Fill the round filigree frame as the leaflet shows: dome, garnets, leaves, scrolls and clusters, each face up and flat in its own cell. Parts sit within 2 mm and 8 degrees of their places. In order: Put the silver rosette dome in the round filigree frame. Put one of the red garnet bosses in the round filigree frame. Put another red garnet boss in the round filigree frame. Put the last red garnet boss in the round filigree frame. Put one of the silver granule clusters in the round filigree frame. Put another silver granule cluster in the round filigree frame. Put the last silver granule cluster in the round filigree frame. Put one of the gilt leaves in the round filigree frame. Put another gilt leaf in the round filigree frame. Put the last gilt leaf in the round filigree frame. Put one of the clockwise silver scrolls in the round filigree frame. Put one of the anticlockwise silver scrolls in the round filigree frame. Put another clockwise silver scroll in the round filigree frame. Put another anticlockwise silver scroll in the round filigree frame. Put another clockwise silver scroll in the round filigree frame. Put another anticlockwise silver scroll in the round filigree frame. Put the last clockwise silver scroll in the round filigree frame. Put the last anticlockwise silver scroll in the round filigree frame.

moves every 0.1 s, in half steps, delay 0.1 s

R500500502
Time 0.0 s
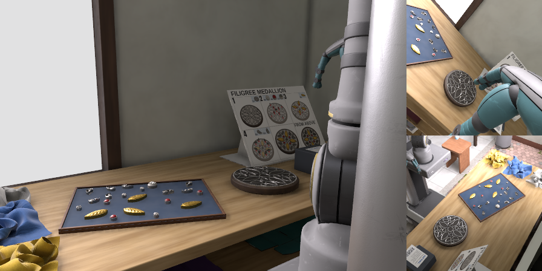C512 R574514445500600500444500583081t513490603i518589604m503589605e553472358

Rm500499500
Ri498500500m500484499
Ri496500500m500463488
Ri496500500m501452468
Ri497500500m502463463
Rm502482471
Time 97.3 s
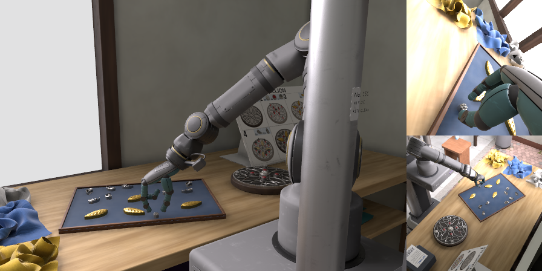C512 R474586446498600500400498492011t513523604i513556605m506537562e561493434

R500520504
hold
hold
hold
hold
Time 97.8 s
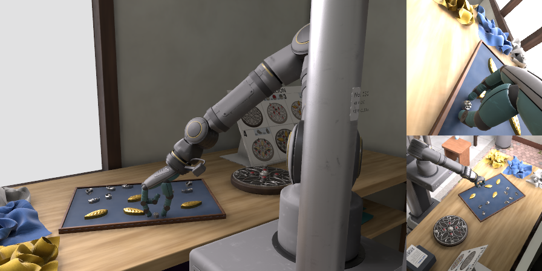C512 R474589446498600500400498492011t513523604i513556605m506537562e561494436

Rt500501501i500497500
Rt500504501i500495500
Rt500504500i500495500
R500494500t500506500i500494500
R502484501t500503499i500498499
R505462504502504501500t500503499i500497499m500500499
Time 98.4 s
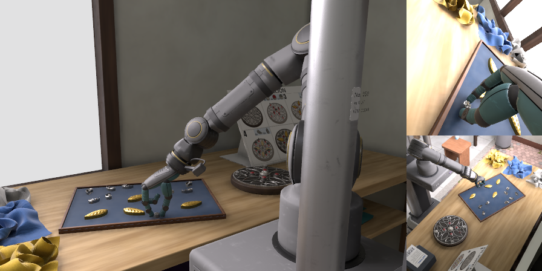C512 R474589446498600500400498492005t513526605i513550606m506537562e560494436

R515444510502506501500t500504499i500497499m500500498
R541436527500510500500
R571440543500512500500
R598456561500514500500
R615474572500516500500m500500499
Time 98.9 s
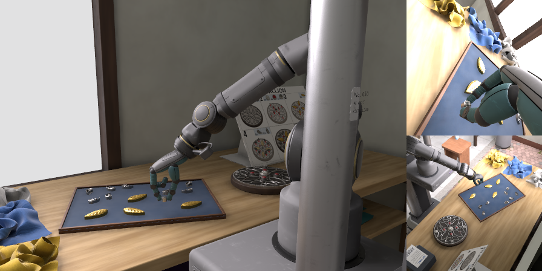C512 R480579450498600500400498497003t513528604i513550605m506537560e567491430

R626488578498516499500
R630496580498516499500
R631498582498516499500
R631500582500518500500
R631502581500518500500e566536470
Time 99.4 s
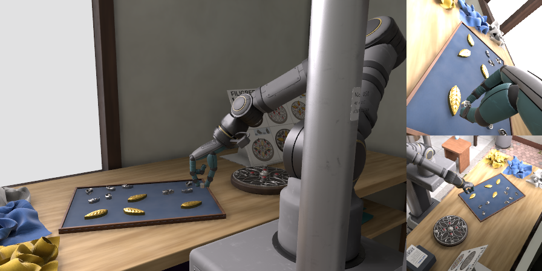C512 R504576465498600500400498508003t513528604i513550606m506537560e584494423

R631502581500518500500e559536472
R631500581500516500500e550536477
R631500582499516497500e542534482
R628502579499516497500
R619508574499516497500
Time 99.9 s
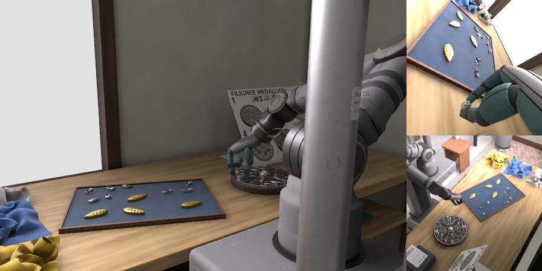C512 R528576480497600500402497519003t512528604i513550606m506537560e595501418

R598518561500514500500
R576528548500512500500
R546530529
R524528516
hold
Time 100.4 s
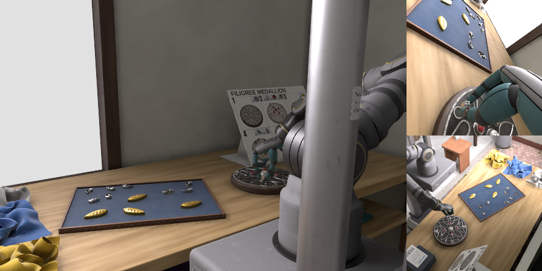C512 R545580490497600500404497526003t512528604i513550606m506537560e600507418

hold
hold
hold
R499506502
R497512501501500498500
R497518503
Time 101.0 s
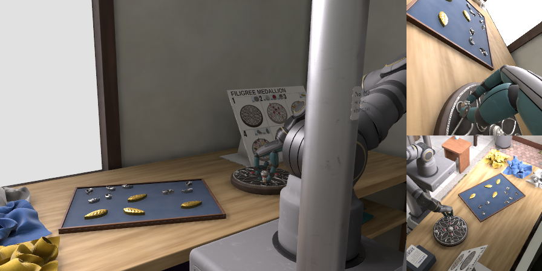C512 R545582491498600500404498527003t512528604i513550606m506537560e600508419

R497518501
hold
hold
hold
hold
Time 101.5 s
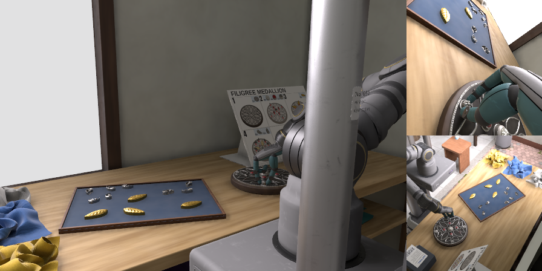C512 R545585491498600500404498527003t513528604i513550606m506537560e600509420

Rt500501500i500498500
Rt500499500i500499500
Ri500501500
Rt500498500i500502500
Rt500498500i500503500
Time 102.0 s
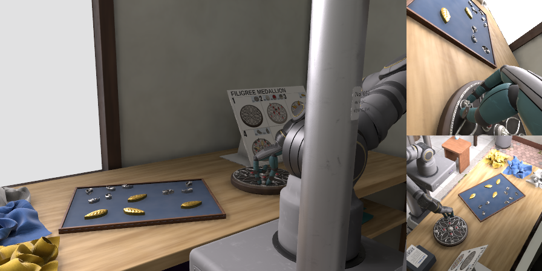C512 R545585491498600500404498527005t512527605i513551606m506537560e600509420

Rt500497500i500503500
Rt500497500i499506499m500500501
Ri499504499m500500502
hold
hold
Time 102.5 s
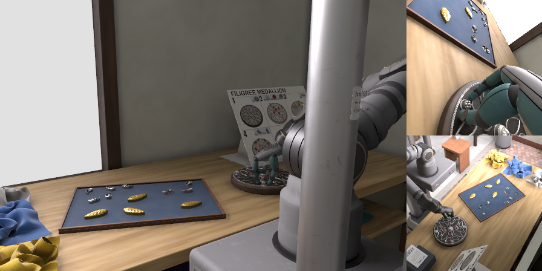C512 R545585491498600500404498527011t512523604i512556605m506537561e600509420

R499496502m500500501
R499488502
R492474499500504500500i500499500
R478458496499508502500
R448454490497516501500
R414460483495522502500
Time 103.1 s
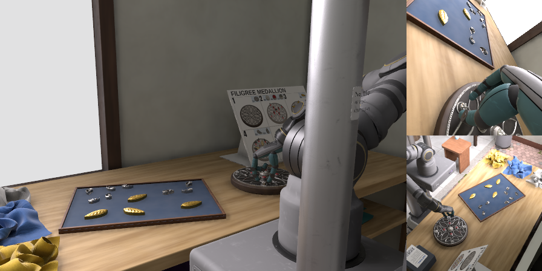C512 R544582491498600500404498528011t512523605i512556605m506537562e599507419

R382472478495528502500
R360486472495532502500
R348494469494534504500
R345498468494534504500
R343498467494534504500
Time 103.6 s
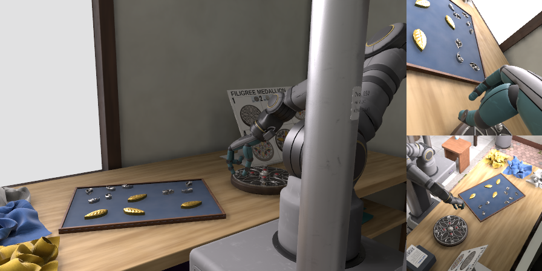C512 R524577487497600498410498544011t512523605i512556605m506537562e589496420

R343500467496534505500
R343500467496536505500
R345500468496536505500
R347498469496536505500
R350496470498534506500
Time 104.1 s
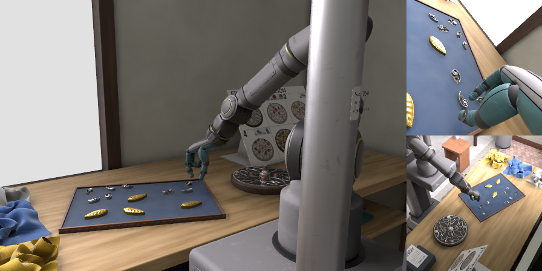C512 R494577480494600494423499563011t512523605i512556605m506537562e563485424

R354496472498532506500
R362502473500530506500
R374512475498528506500
R399528479500524504500
R428542486501520503500
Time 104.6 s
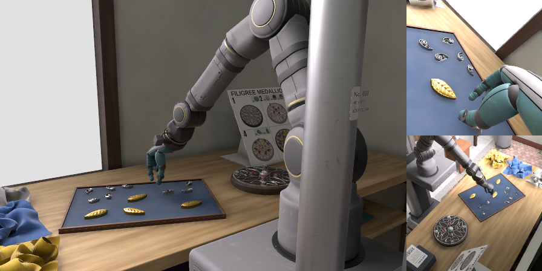C512 R467578475489599493438499578011t512523605i512556605m506537562e534482418

R458542492501514503500
R480534496
R494522500
R500512500
hold
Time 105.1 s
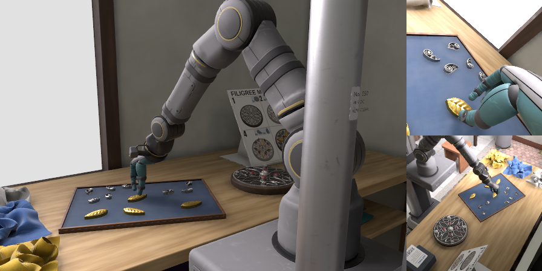C512 R458585473487599494446498584011t512523605i512556605m506537562e520485415

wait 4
R502498501
hold
hold
hold
Rt500496500i500504500
Rt500493500i500507500
hold
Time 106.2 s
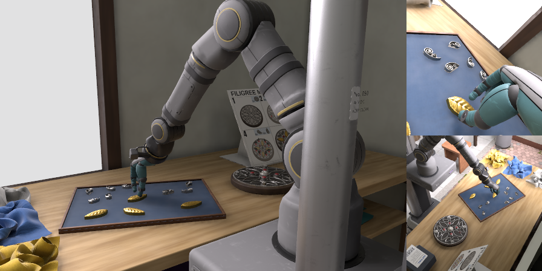C512 R458585473487599494446497584013t512522605i512557605m506537562e520486415

hold
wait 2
R502502501
R500508500
R500516500
R498520499500498500500
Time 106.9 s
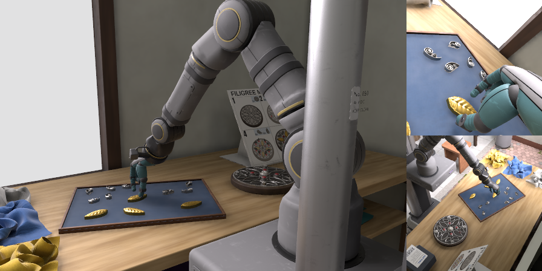C512 R458586473487599494445497584021t512516604i512563605m506537562e520486415

R497522501
hold
hold
hold
Rt501500500
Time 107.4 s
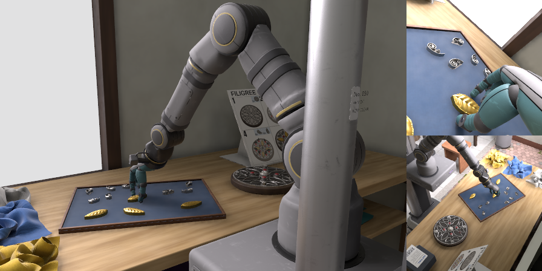C512 R457589473487599494445497583021t512516604i512563605m506537562e519487416

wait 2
Rt500504500i500497500
Rt500505500i500496500
hold
Rt500505500i500496500
Rt500505500i500496500
hold
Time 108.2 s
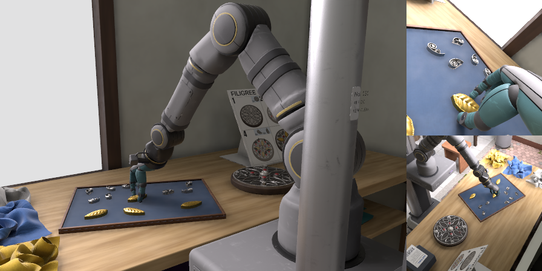C512 R458589473487599494445498583015t512520605i513558605m506537562e519487416

Rt500503499i500499500
Rt501504499i501498500m500500498
R500500500t501505499i501496499m500500497
R502492501
R502480501m500500498
R507458505m500500498
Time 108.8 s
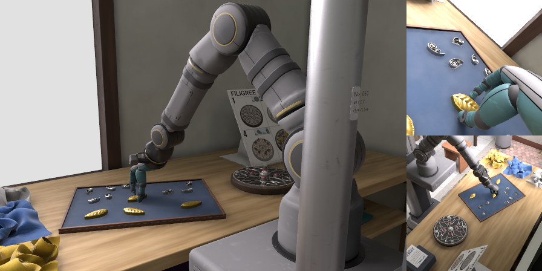C512 R458589473487599494445498583013t513522604i513557605m506537560e519487416

R520440510500502500500
R551434523
R584440538500504500500
R615458551500504500500
R633476560500504500500
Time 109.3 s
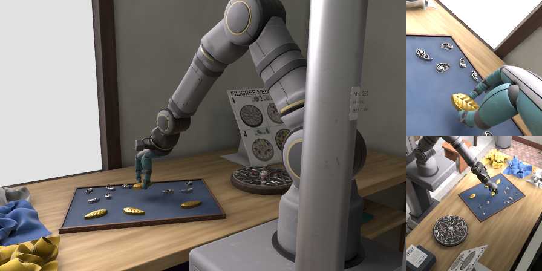C512 R463579475487599495446497584012t513522604i513557605m506537558e527482415

R643488564498504499500
R646494565498504499500
R648498566500506500500
R650498567500506500500
R650498567500506500500
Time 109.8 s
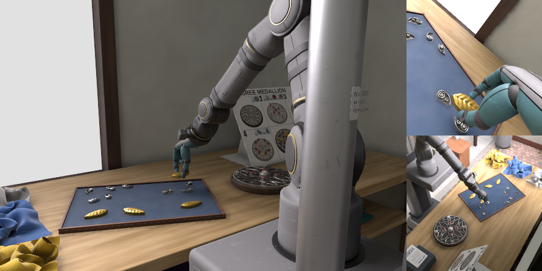C512 R489577487487599495448498585012t513522604i513557605m506537558e547481421

R650498567500506500500
R650498567500506500500
R651500565
R650500567500506500500
R649500564500506500500
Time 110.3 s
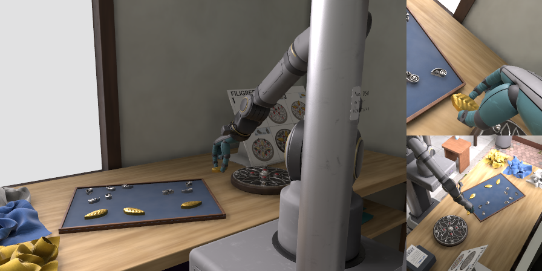C512 R517576499487599495451498587012t513522604i513557605m506537558e568486424

R648500566500506500500
R647500563500506500500
R643502562
R632508557500504500500
R610518548500504500500
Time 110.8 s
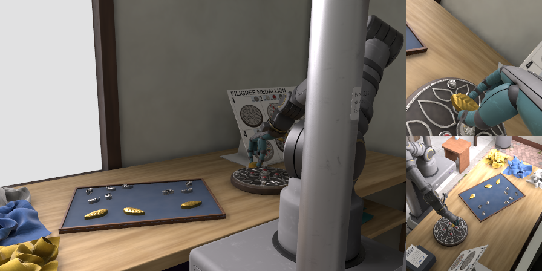C512 R544576511487599495454498589012t513522604i513557605m506537558e583494425

R583528535
R551530523
R528526511
R510518506
hold
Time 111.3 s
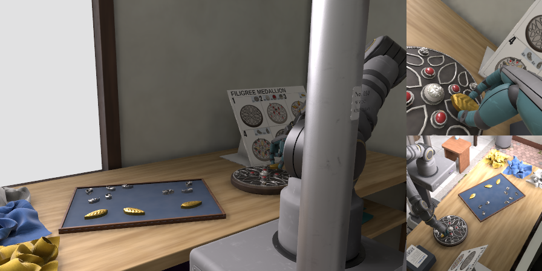C512 R560581518486599495455498589012t513522604i513557605m506537558e589503427

hold
R498500499
hold
hold
R498506499502500501500
R496512500
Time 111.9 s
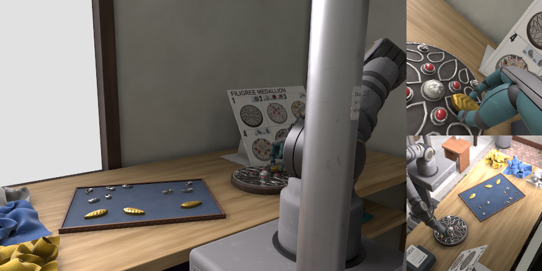C512 R560582518487599496455498589012t513522604i513557605m506537558e589504427

R496516500
R496516500
R498512499
hold
hold
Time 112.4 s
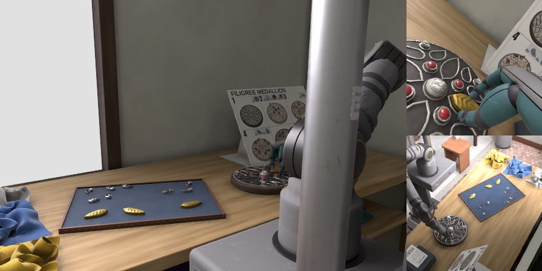C512 R560584518486599496455497589012t513522604i513557605m506537558e590505428

hold
hold
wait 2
R497500501
hold
hold
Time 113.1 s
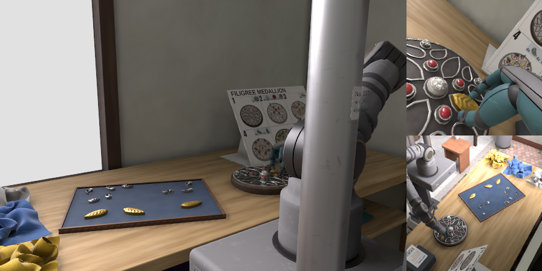C512 R560585518486599496455497589012t513522604i513557605m506537558e590505428

hold
R498500499t500503500i500497500
Rt500501500i500499500
Rt500499500i500501500
Ri500501500
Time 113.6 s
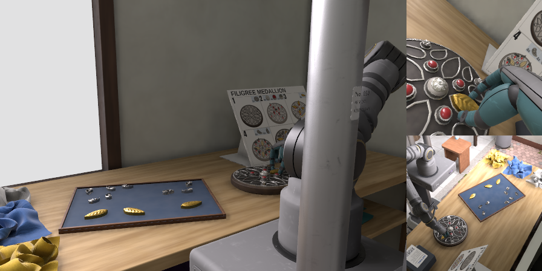C512 R560585518486599496455497589013t513522605i513557605m506537558e590505428

Rt500498500i500502500
Rt500497500i500503500
Rt500496500i500503500
Rt500495500
hold
Rt500495500
Rt500495500
Ri500502500
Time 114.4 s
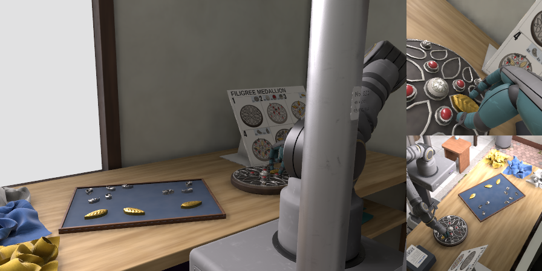C512 R560585518486599496455497589018t514518604i513560605m506537558e590505428

R500500500t499495500
R500492500
R498482499t499495501i500503500
R490466494500504500500i500502500
R473454483500510500500i500500501m500500501
R443454464500518500500t500501500i500499500m500500503
R415464444500522500500t500502500i500499500
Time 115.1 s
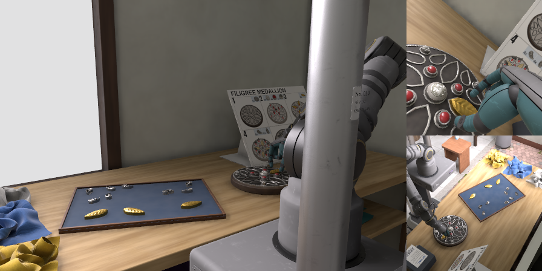C512 R559581517486599497457497590024t513513605i513563605m506537558e589502427

R393480429500526500500t500503500i500500499m500500503
R379490419500530500500i500501500
R375498415498530499500
R376500416498530499500m499500501
R392500425500526500500
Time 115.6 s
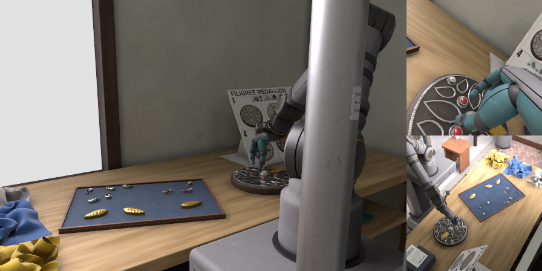C512 R540577505486599499472497596021t513516605i513562605m506537562e573485420

R411498438500524500500
R424496448500520500500
R432496455500518500500
R437496460500514500500
R439496463502514501500
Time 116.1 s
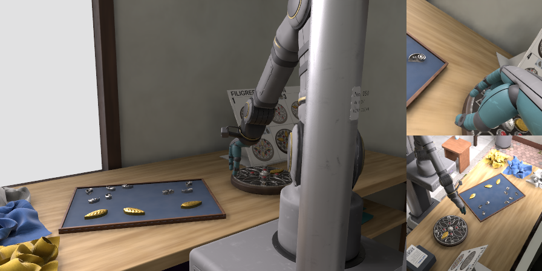C512 R522577493486599500488498599021t513516605i513563605m505537562e550477413

R443498464500512500500
R445498465500512500500
R444498462500514500500
R438498460500514500500
R432498455500516500500
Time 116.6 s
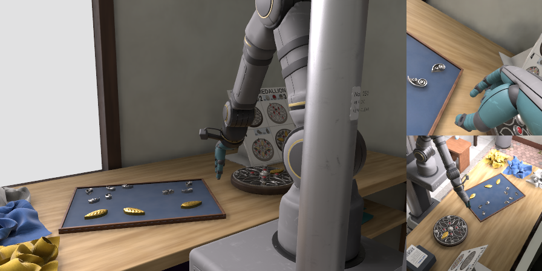C512 R511577485486599502497498600021t513516605i513563605m505537562e535476405

R426496453500516500500
R412496445503520499500
R395496434503524499500
R380494424503528499500
R370494416502530501500
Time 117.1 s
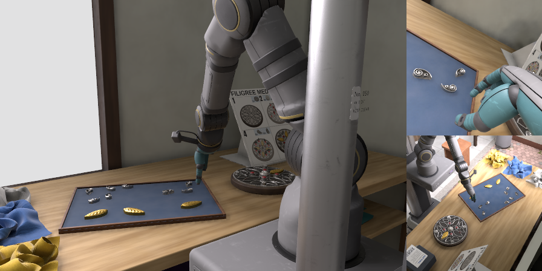C512 R497577476487599503509498600021t513516605i513563605m505537562e516481390

R369494413502530501500
R369498413502530501500
R374506415500530500500
R381516420500528500500
R405532436500526500500
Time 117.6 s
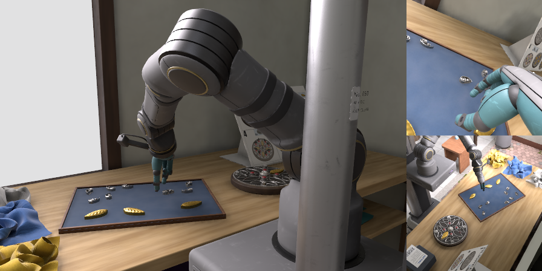C512 R473576460487599507528497596021t513516605i513563605m505537562e501501364

R432546454500520500500
R461548474500514500500
R482540486
R493526495499504502500
hold
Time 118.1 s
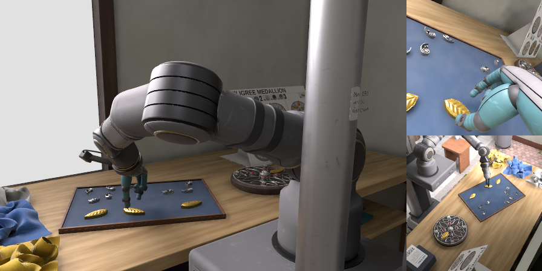C512 R460583451489599509541497591021t513516605i513563605m505537562e496514358

hold
hold
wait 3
R503498503
hold
hold
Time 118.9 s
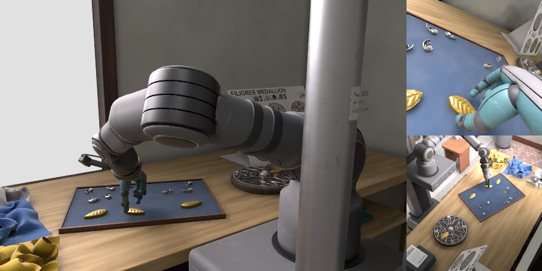C512 R459585451488599508541497591021t513516605i513563605m505537562e495515358

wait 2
R501508503498502499500
R500516504498506499500
R498522506498508499500
R498522506500508500500
R499516504
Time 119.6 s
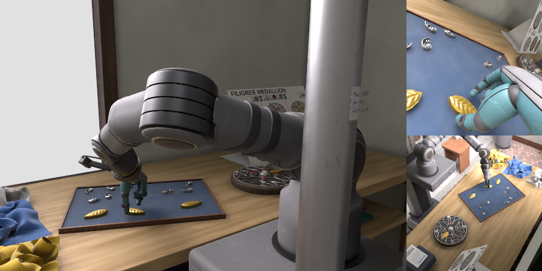C512 R459587451488599508543498590021t513516605i513563605m505537562e494516359

hold
hold
hold
Rt500504499i500498500
Rt500506500i500496500
hold
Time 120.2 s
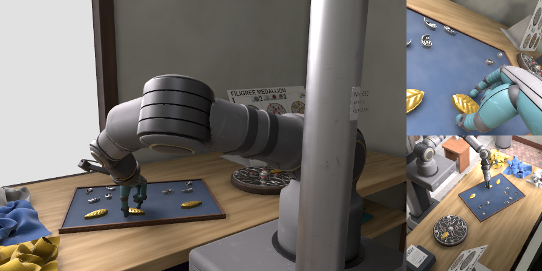C512 R459589452488599508545498589020t513517605i513562605m505537562e494517360

Ri500496500
Rt500505500i500496500
Ri500496500
Rt500506498i500497499m500500499
Ri500497499m500500498
Rt500506499i500496499m500500497
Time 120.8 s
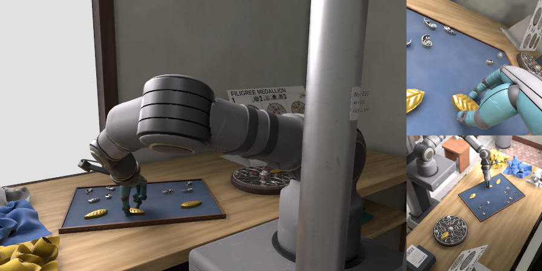C512 R459589452488599508545498589013t513522605i513557605m505537562e494517360

R501492503
R501482503m500500498
R507460505500504500500
R516442509500508500500
R545434522500514500500e511474500
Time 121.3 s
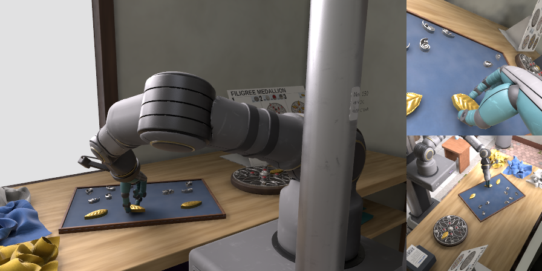C512 R459586452488599509546498589012t513523605i513558605m505537559e494517360

R575438539500518500500e510470506
R604456552500522500500e507468514
R624476562500524500500e501472524
R635490567500524500500e497474533
R640496569498524499500
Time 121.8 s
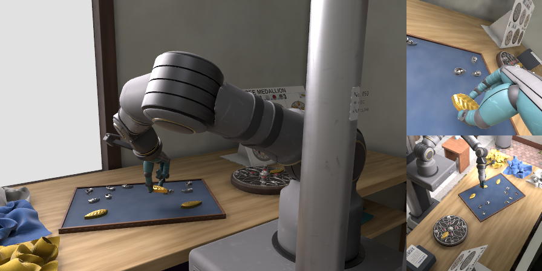C512 R475577460489599510556498583012t513523605i513558605m505537559e496511361

R640498569499524497500
R642498570501524498500
R640500571501524498500
R640500569500526500500
R640500569500526500500
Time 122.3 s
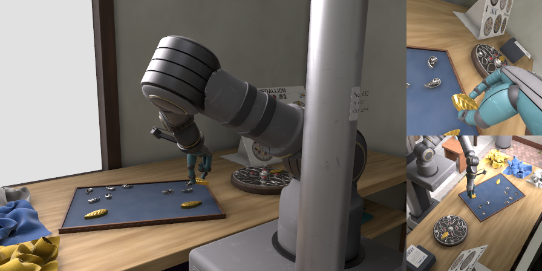C512 R501576473491599511569498573012t513523605i513558605m505537559e495506371

R642500570500526500500
R642500570503524499500
R641500572503524499500
R640500569503524499500
R640500569500524500500
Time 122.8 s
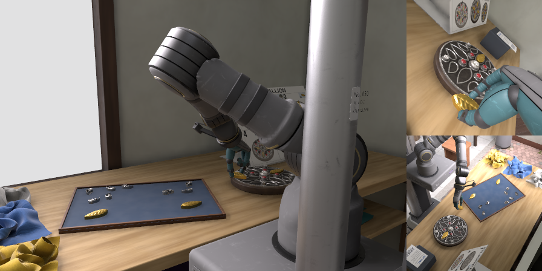C512 R528576486493599513579498561012t513523605i513558605m505537559e495502389

R635502567500524500500
R627506564500522500500
R606516553502520501500
R583526540502516501500
R552528525
